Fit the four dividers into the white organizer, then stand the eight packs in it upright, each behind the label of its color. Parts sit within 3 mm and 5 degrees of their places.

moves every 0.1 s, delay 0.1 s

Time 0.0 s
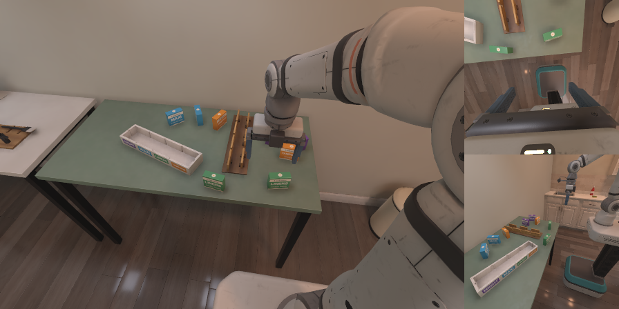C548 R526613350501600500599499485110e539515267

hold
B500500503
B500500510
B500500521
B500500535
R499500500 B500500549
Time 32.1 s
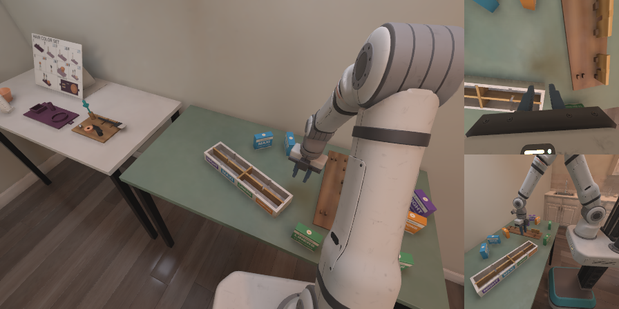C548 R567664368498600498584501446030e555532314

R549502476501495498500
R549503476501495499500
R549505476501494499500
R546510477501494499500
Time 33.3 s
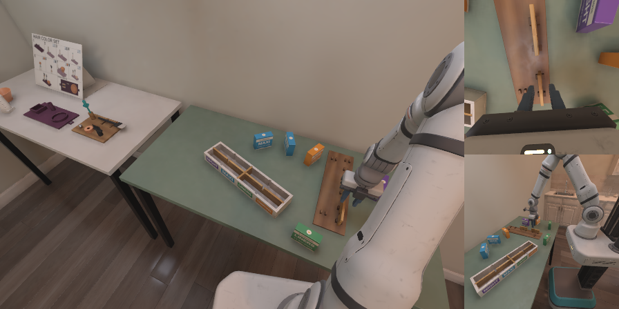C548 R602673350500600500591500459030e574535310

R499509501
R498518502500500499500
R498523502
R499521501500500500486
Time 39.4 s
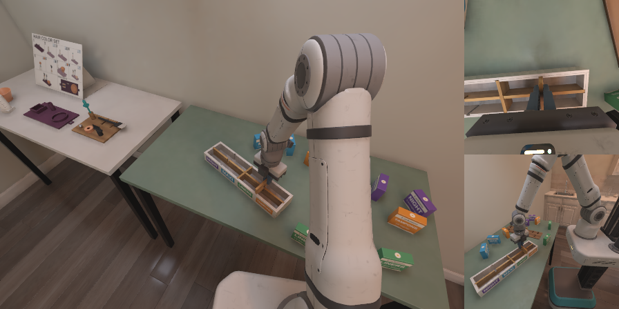C548 R534676375504600504570500429007e535539324

R501505502497500503500
R501505501
R501506501
R501506501
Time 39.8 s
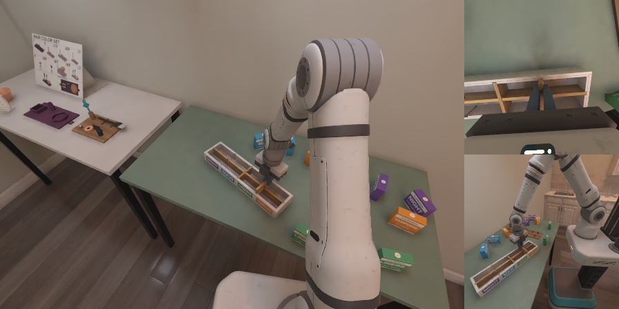C548 R534678376500600500570500429007e536541326

R501506501
R501506501
R501506501
R501506501
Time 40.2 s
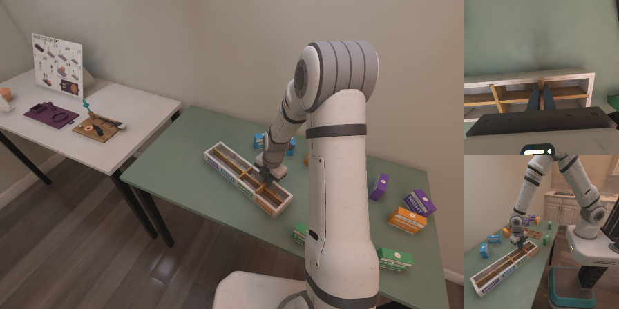C548 R534681376500600500570500429007e536543328

R501507501
R501507501
R501506501
R501506501
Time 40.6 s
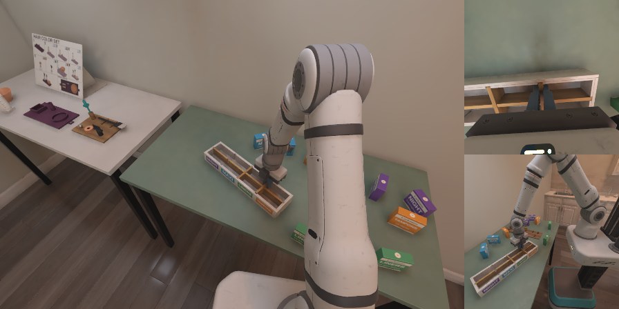C548 R534683376500600500570500429007e536544329

R501506501500500500511
hold
hold
hold
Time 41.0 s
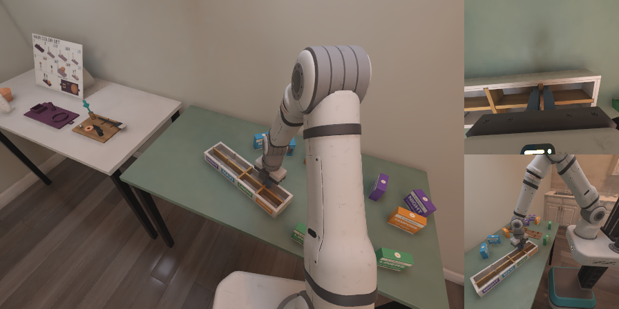C548 R534685376500600500570500429013e536545331

hold
hold
hold
hold
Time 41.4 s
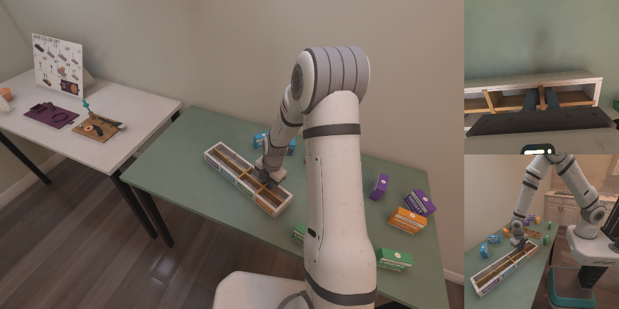C548 R534685376500600500570500429018e536545330

hold
hold
R500487500
R500474500
R502463500
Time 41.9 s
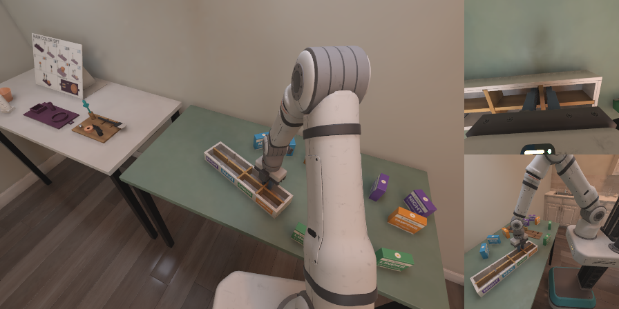C548 R534682376500600500570500429018e536542327

R507461500500498500500
R523466502500496500500
R539475502500494500512
R550485503500494500500
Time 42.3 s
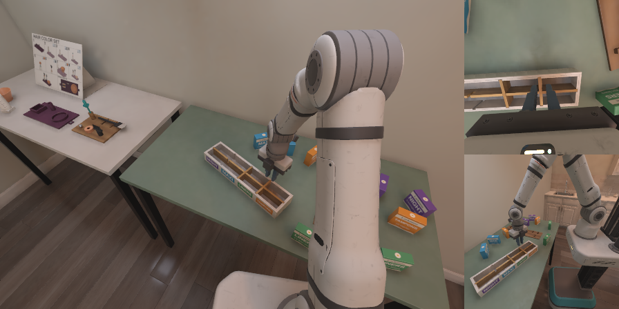C548 R541667376500600501573500431018e542535319

R554493504500493500500
R556498504500493500500
R556500504500493500500
R556501503500493499500
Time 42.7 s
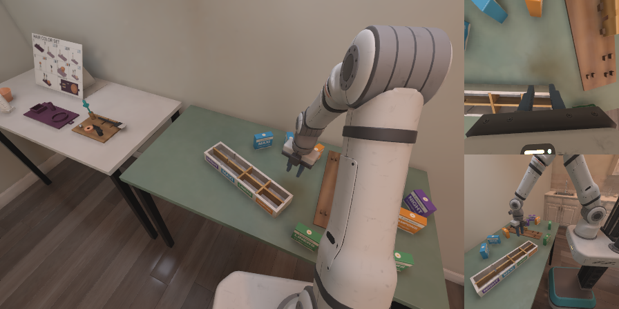C548 R563664378500600501579501439030e553535318

R556501503500493499500
R556502503500493499500
R556503504500493500500
R555504504500493500500
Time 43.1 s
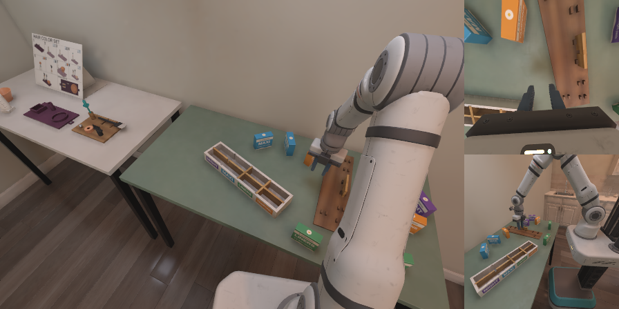C548 R586665379500600500585500447030e565539319

R555506504500493499500
R552509503501494499500
R545512502501494499500
R529515501500496499500
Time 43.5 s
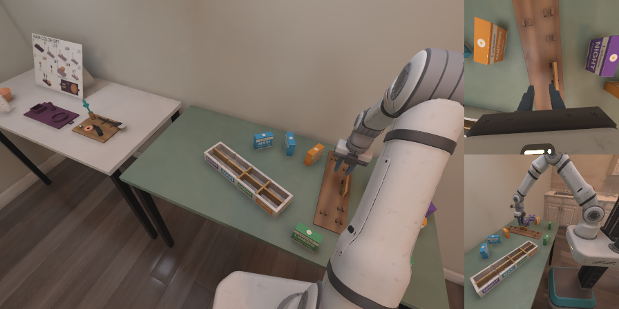C548 R608668380500600501589501455030e577546321

R514515501
R504510501500499500500
hold
hold
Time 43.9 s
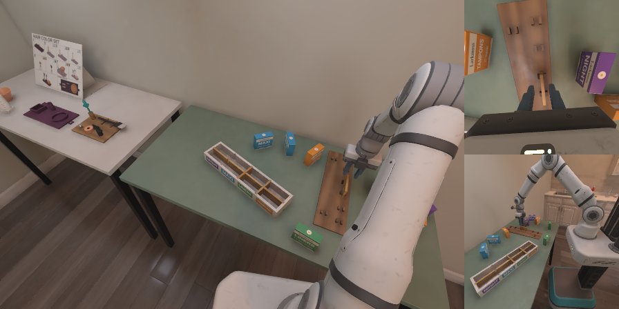C548 R614673380500600501591500458030e580549323

hold
hold
hold
R501509500
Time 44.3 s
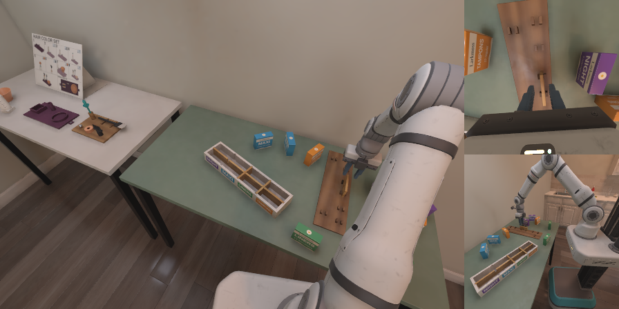C548 R614673380500600501591500458030e580549323

R501518500500500499500
R502523500
R501521500500500500486
R500516500500500500500
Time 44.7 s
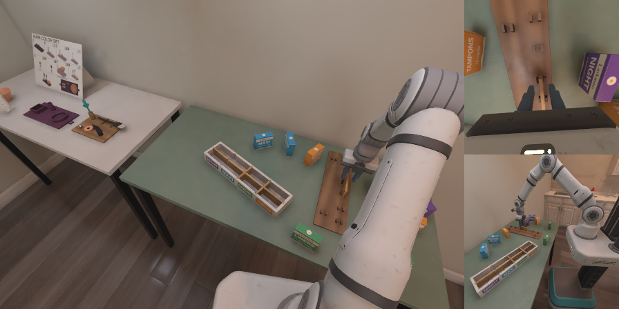C548 R615681380501600500591500459028e582554326

R500511500
hold
R500501500
hold
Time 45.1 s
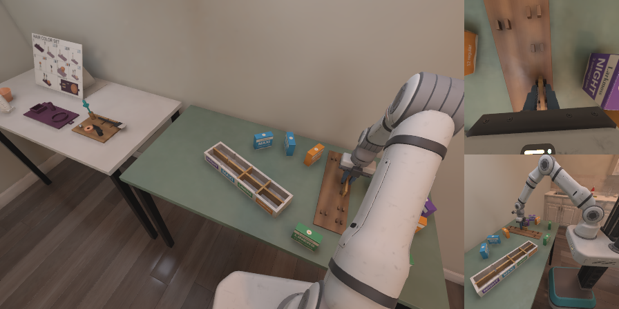C548 R615684380501600500591500459016e582556328

R500500500500500500484
hold
hold
hold
hold
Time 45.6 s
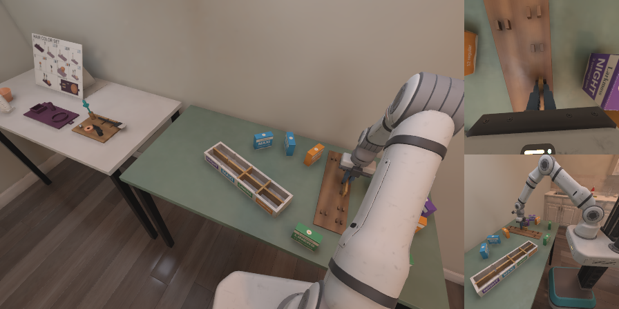C548 R615684380501600500591500459007e582556328

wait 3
R500488500
R497477501500501500500
R483472504500502500500
R467476508501503500500
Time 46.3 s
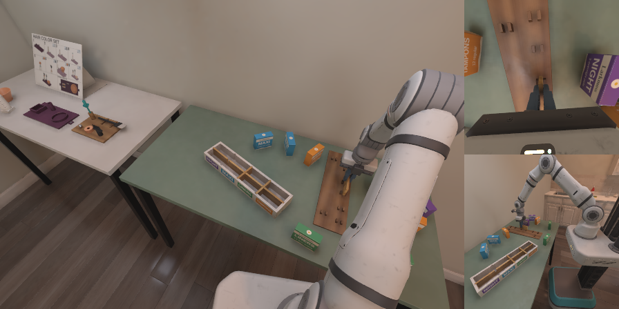C548 R614678381501600501591500458007e579551325

R453481512501504499500
R446486513501505500500
R443490514501505500500
R444492515501505500500
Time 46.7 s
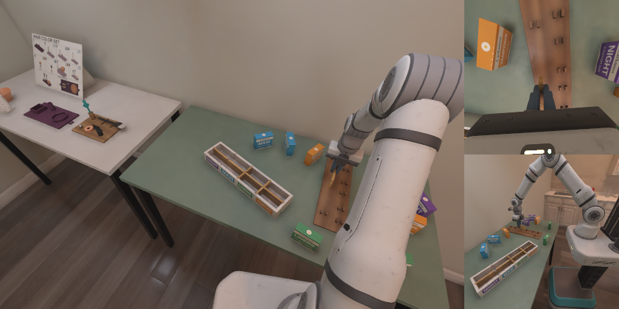C548 R594671386502600502588499452007e567545325

R443494514501505500500
R443495514501505500500
R443496514501505500500
R443496515501505500500
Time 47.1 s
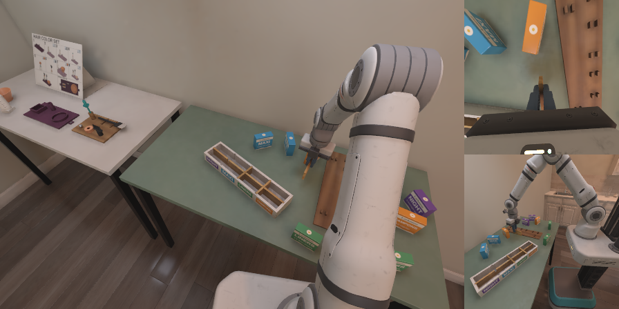C548 R571669392503600503584499446007e554543327

R443497514501505500500
R443498514501505500500
R443498515501505500500
R443498515501505500500
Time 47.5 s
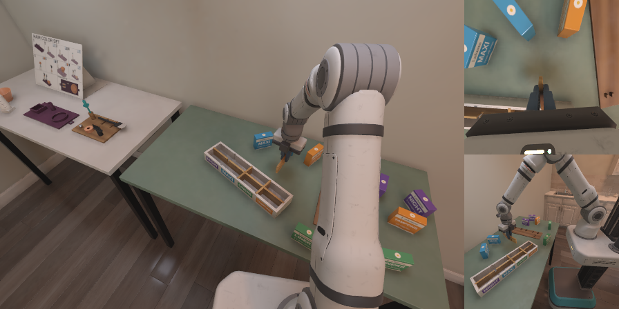C548 R547668398504600504580499440007e541545330

R443499514501505499500
R443500514501505499500
R443500514501505500500
R443500514501505500500
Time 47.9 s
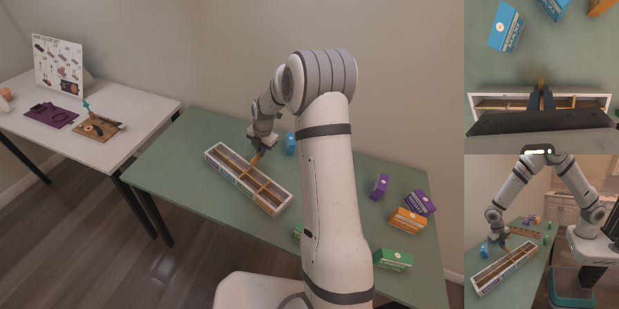C548 R523667405506600505575499434007e528549332

R447501513501505500500
R453503512501504500500
R468506508501503500500
R483508504
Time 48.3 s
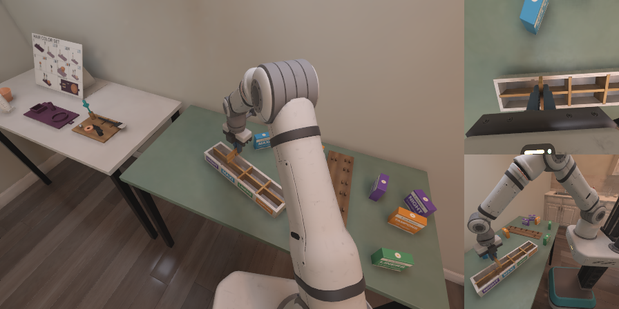C548 R502668410507600506571500429007e518555335

R494506501
R499502501
hold
hold
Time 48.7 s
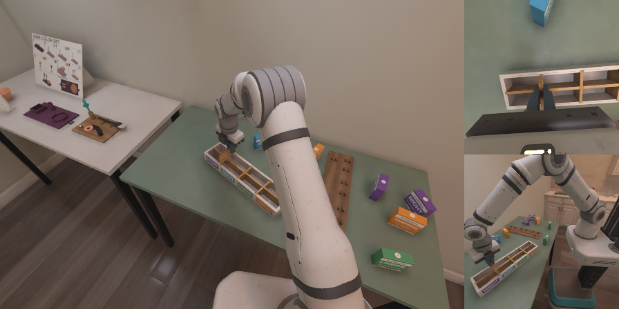C548 R500670411507600507570500429007e517556336

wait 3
R501501501500501500500
R502502502
R502504501
R501504500
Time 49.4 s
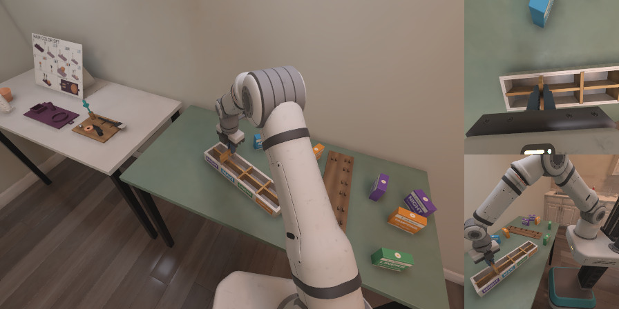C548 R500671411507600507570500428007e517557336

R500505499
R500505500
R501503499
R502501498
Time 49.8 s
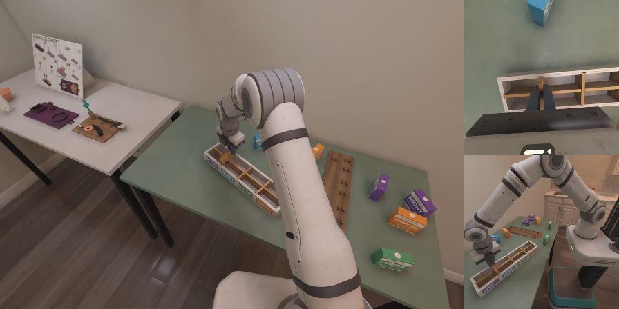C548 R500673411507600506570500428007e517558337

R501500498
R499501498
R498502498
R497502498
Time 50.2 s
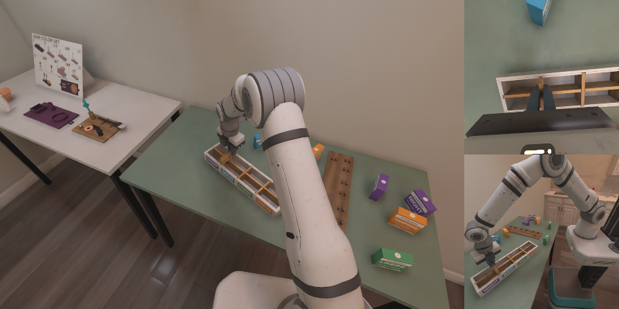C548 R500674411507600507569500428007e517558337

R498502500
R499503501
R500504500499500501500
R501504500498500502500
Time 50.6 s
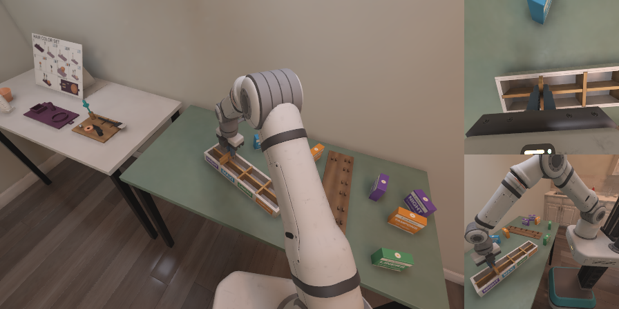C548 R500675411506600506570500428007e516559337

R502505500497500503500
R501505501497500503500
R501505501496500503500
R501505501497500503500
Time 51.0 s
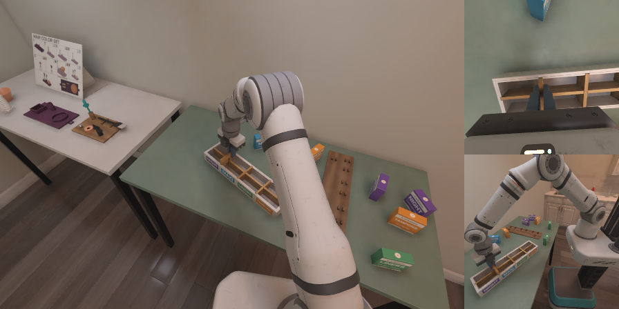C548 R500677411502600501570499428007e518561340

R501505501
R501506500
R501507500
R501507501
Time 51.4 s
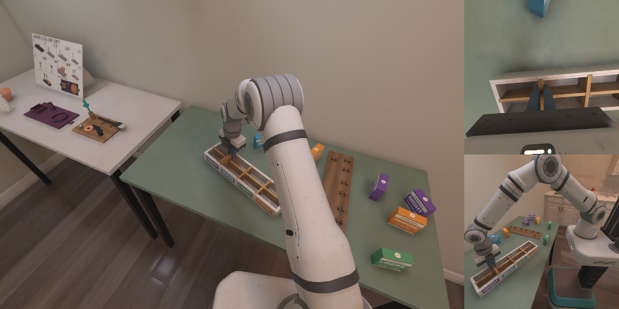C548 R500679411500600500570500428007e518563341

R501506501
R501506501
R501506501
R501506500
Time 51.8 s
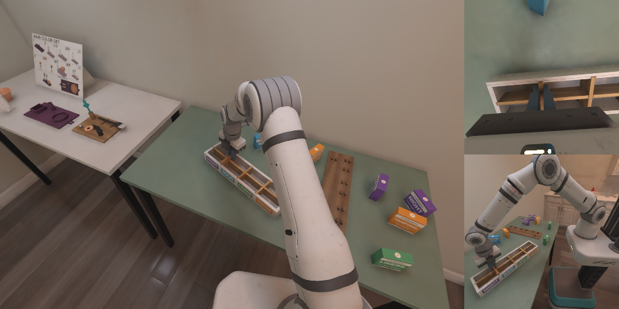C548 R500682411500600500570500428007e518564342

R501506500
R501507500
R501506501500500500511
R501505501
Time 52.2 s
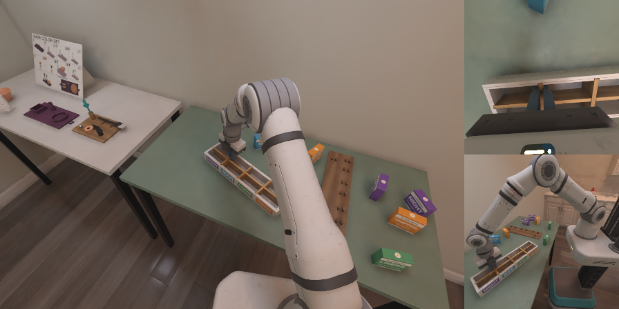C548 R500684411501600500570500428007e518566342

hold
hold
hold
hold
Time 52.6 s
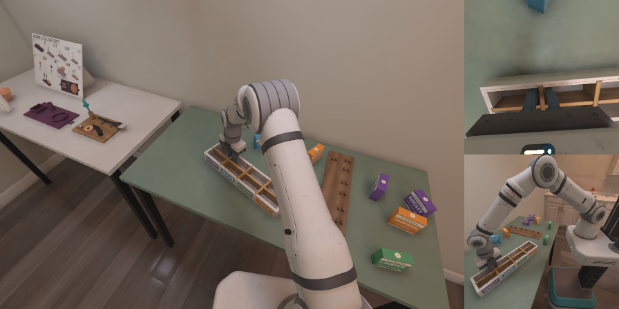C548 R501685411501600500570500428018e518566343

hold
R500486500
R500472500
R502463500
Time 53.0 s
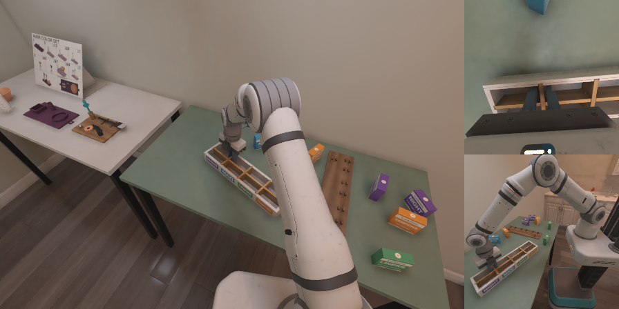C548 R501680411500600500570500428018e518563341

R508464499500501500527
R526471501
R543479502500502500500
R555488503
